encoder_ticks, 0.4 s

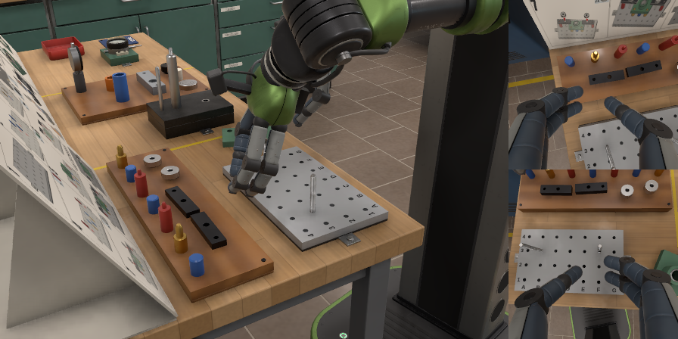R joints -24 -23 116 28 -53 102, 406 -66 119, 46 -6 -88, -12 -99 0, 28, tips 0 -23 145, 12 22 146, -12 22 146. L joints -10 16 76 45 -88 63, 598 38 119, 33 -18 -93, -48 -88 0, 27, tips 0 23 145, 12 -21 146, -12 -21 146. Torso joints 816. Base. Camera 985 521 468, -57 -67 -48, -75 66 -3
1775,1789,3362,2362,1448,3206,28,0,-23,145,12,22,146,-12,22,146,1937,2234,2915,2556,1043,2768,27,0,23,145,12,-21,146,-12,-21,146,816,0,0,2048

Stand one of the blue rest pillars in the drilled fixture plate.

1769,1790,3362,2356,1450,3212,28,0,-23,145,12,22,146,-12,22,146,1940,2233,2917,2557,1040,2766,28,0,23,145,12,-22,147,-12,-22,147,816,24,-106,2081
